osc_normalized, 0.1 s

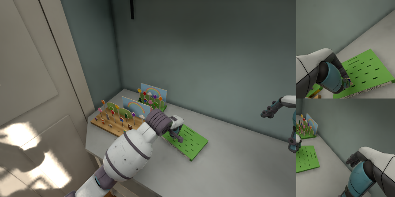R 546 -391 323, 0 0 -100, 100 0 0, 119, tips 21 -14 152, 30 130 154, 6 130 155. L 669 -73 80, 10 -6 -99, -86 50 -12, 0, tips 21 -50 153, 25 -68 155, 9 -55 79. Base. Head 7 37. Camera 187 11 684, 79 10 -61, 13 -99 0

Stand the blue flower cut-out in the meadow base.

[0.000, 0.000, 0.000, 0.000, 0.000, 0.000, -1.00, 0.000, 0.000, 0.000, 0.000, 0.000, 0.000, 0.000, 0.000, 0.000, 0.000, 0.000, 0.000, 0.000, 0.000, 0.000, 1.00, 0.000, 0.000, 0.000, 0.000, 0.000, 0.000, 0.000, 0.000, 0.000, 0.000, 0.000, 0.000, 0.000, 0.000]
